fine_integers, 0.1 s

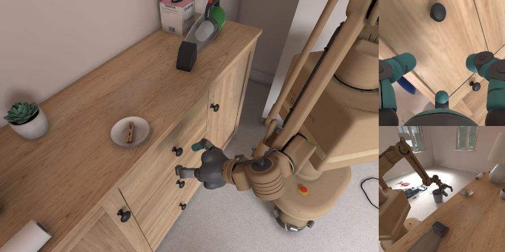R 624 167 169, 61 -61 -51, 42 79 -45, 71, tips 0 -47 119, 39 23 119, -40 23 119. Camera 695 506 726, -12 -65 -75, -98 20 -1
62444,16707,16891,2670,21917,-7775,7138,0,-4739,11923,3921,2264,11877,-3950,2281,11873

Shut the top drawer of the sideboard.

61750,17311,17660,2668,21923,-7782,7011,0,-4619,11890,3904,2213,11839,-3929,2284,11844
